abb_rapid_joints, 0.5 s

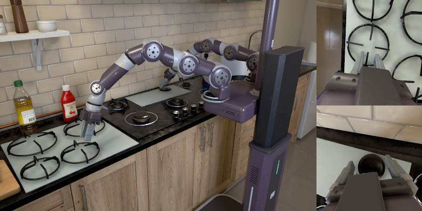R joints -4 77 -8 57 28 22 -41, 733 -99 965, 53 21 -82, 37 -93 0, 94. L joints 58 68 -13 75 -18 31 40, 347 723 993, 4 38 -93, 100 -9 0, 32. Torso joints 799. Base. Camera -581 1111 1523, 70 -61 -38, -66 -75 -2
T_ROB_R: MoveAbsJ [-4.2,76.8,-7.6,57.3,28.1,22.0,-40.5], vmax, fine, tool0;
T_ROB_R: g_MoveTo 94.0;
T_ROB_L: MoveAbsJ [58.4,67.5,-13.1,75.1,-18.1,31.3,40.2], vmax, fine, tool0;
T_ROB_L: g_MoveTo 32.2;
Set_torso [799.3];
Set_base [0.0,0.0,0.0];

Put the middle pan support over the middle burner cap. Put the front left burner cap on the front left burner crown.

T_ROB_R: MoveAbsJ [-4.2,80.6,-8.1,53.0,26.9,22.9,-39.2], vmax, fine, tool0;
T_ROB_L: MoveAbsJ [58.8,68.6,-12.4,74.8,-18.7,29.8,40.5], vmax, fine, tool0;
Set_base [-0.1,0.0,0.0];
